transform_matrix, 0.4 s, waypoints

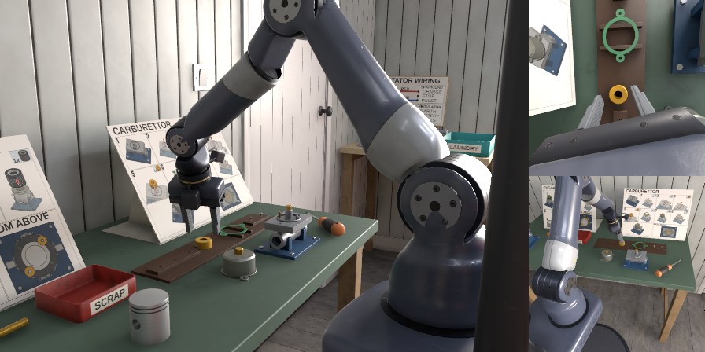R 589 -19 53, 15 -29 -94, -90 -44 -1, 52. Base. Camera -159 664 382, 63 -75 -21, -77 -64 0
matrix: 0.412 -0.898 0.154 0.589 -0.850 -0.440 -0.289 -0.019 0.327 -0.012 -0.945 0.053; gripper: 0.052
base: 0.000 0.000 0.000

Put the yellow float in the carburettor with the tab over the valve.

matrix: 0.412 -0.898 0.153 0.588 -0.850 -0.440 -0.289 -0.018 0.327 -0.011 -0.945 0.030
